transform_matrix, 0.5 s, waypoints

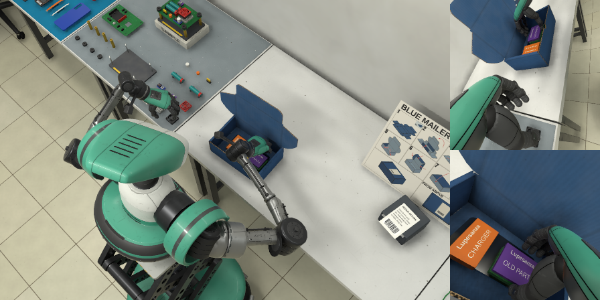R 459 -36 48, -1 0 -100, 100 7 -1, 62, tips 15 8 124, 21 85 125, 4 85 126, -12 86 121, -27 88 109. L 325 297 126, 0 0 -100, -65 76 0, 50, tips 15 -14 125, 21 -79 126, 4 -79 125, -13 -80 121, -28 -82 109. Base. Camera -169 -664 1699, 30 38 -87, 70 -71 -7
right matrix: -0.069 0.998 -0.008 0.459 0.998 0.069 -0.003 -0.036 -0.003 -0.009 -1.000 0.048; gripper: 0.062; thumb: 0.015 0.008 0.124; index: 0.021 0.085 0.125; middle: 0.004 0.085 0.126; ring: -0.012 0.086 0.121; little: -0.027 0.088 0.109
left matrix: -0.761 -0.649 0.000 0.325 -0.649 0.761 -0.001 0.297 0.001 -0.001 -1.000 0.126; gripper: 0.050; thumb: 0.015 -0.014 0.125; index: 0.021 -0.079 0.126; middle: 0.004 -0.079 0.125; ring: -0.013 -0.080 0.121; little: -0.028 -0.082 0.109
base: 0.000 0.000 0.000

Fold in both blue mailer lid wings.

right matrix: -0.070 0.998 -0.007 0.447 0.998 0.070 -0.003 -0.037 -0.003 -0.008 -1.000 0.115; gripper: 0.061; ring: -0.012 0.087 0.121
left matrix: -0.761 -0.648 0.000 0.325 -0.648 0.761 -0.001 0.297 0.000 -0.001 -1.000 0.126; gripper: 0.049; index: 0.021 -0.078 0.125; middle: 0.004 -0.079 0.124; little: -0.028 -0.083 0.109
